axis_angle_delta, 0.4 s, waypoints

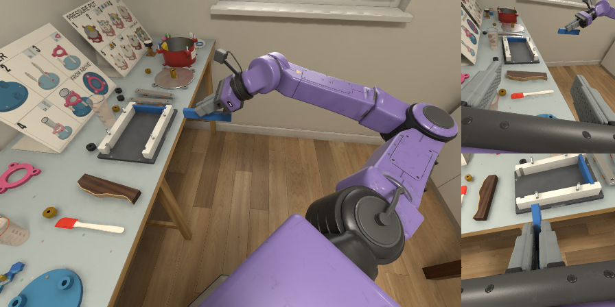R 504 -273 186, 60 56 -57, 68 -74 0, 11. L 412 342 294, 41 -89 -20, -91 -41 -2, 94. Base. Head -40 52. Camera 108 -49 545, 48 -40 -78, -64 -77 0

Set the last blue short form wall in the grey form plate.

right position: 9.1 12.0 -4.2; gripper: 0.0
left position: 0.0 0.0 0.0
base: 0.0 0.0 0.0
head: 0.2 0.0
